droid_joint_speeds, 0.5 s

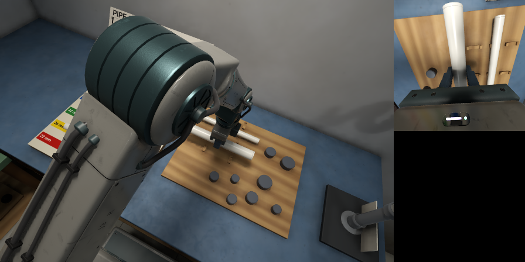R joints 14 42 2 96 -3 42 -101, 595 -119 887, 1 0 -100, 100 0 1, 31. Torso joints 535. Base. Camera 209 -158 1493, 53 17 -83, 43 -90 9

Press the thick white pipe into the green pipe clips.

[-0.26, -0.34, 0.02, 0.64, -0.01, -0.29, 0.31, 0.81, 0.000, 0.000, 0.000, 0.000]
